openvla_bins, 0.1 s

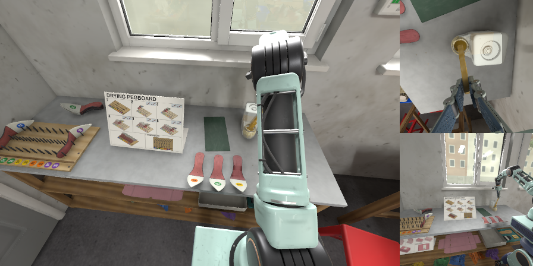R 335 -143 810, 26 64 72, 4 -76 65, 13. Base. Head 6 49. Camera 757, 0 -66 -75

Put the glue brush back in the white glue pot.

128 127 127 128 129 128 16 128 128 128 128 128
